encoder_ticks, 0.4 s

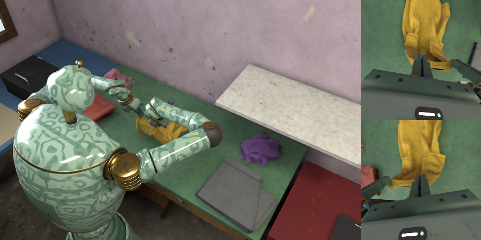R joints 105 34 -104 121 -132 74 70, 462 -61 177, 34 26 -90, 10 -97 -24, 3. L joints 84 33 -80 120 -149 99 53, 465 54 175, 35 -24 -90, -8 -97 22, 3. Torso joints 314. Base. Camera -351 -742 1296, 57 39 -72, 56 -83 0
3248,2440,866,3429,546,2891,2840,3,2999,2419,1139,3413,348,3171,2652,3,314,0,0,2048

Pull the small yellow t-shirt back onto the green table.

3185,2437,847,3445,563,2879,2865,6,2931,2423,1121,3427,366,3164,2674,5,314,0,0,2048
